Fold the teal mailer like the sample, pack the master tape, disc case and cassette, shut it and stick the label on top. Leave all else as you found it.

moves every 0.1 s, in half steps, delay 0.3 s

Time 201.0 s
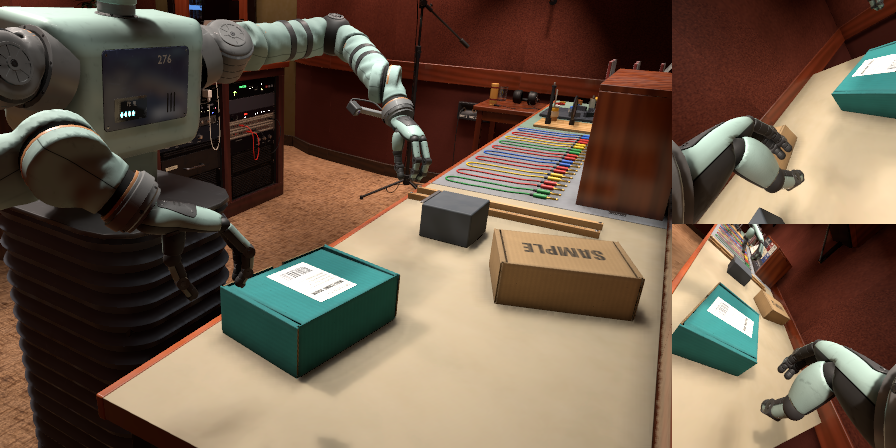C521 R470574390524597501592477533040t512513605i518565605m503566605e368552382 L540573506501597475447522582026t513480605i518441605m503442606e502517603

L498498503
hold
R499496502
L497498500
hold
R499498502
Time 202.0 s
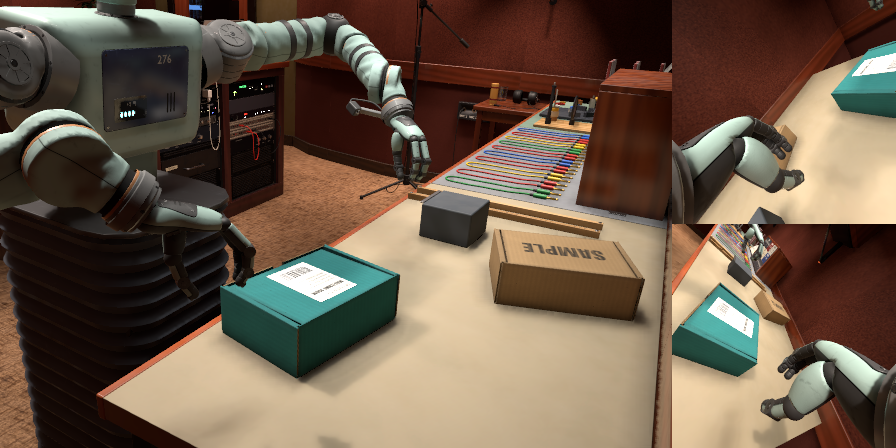C521 R470574390524597501592477533040t512513605i518565605m503566605e368552382 L539574506501597475447522582026t513480605i518441605m503442606e502517603

hold
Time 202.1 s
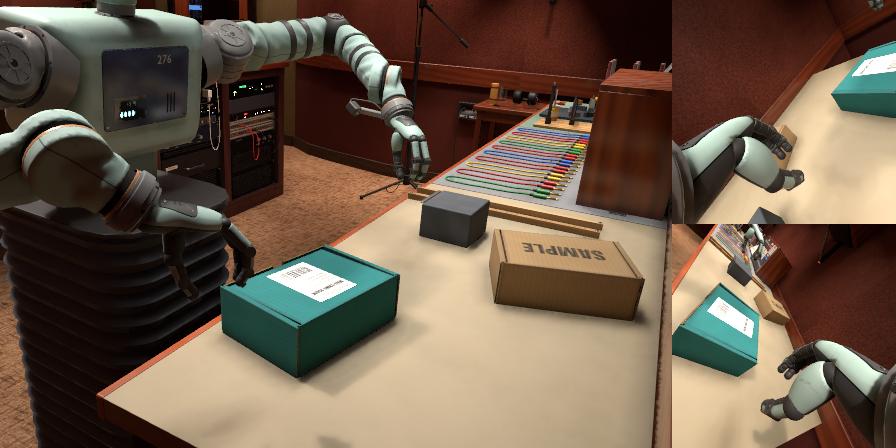C521 R470574390524597501592477533040t512513605i518565605m503566605e368552382 L539574506501597475447522582026t513480605i518441605m503442606e502517603

done
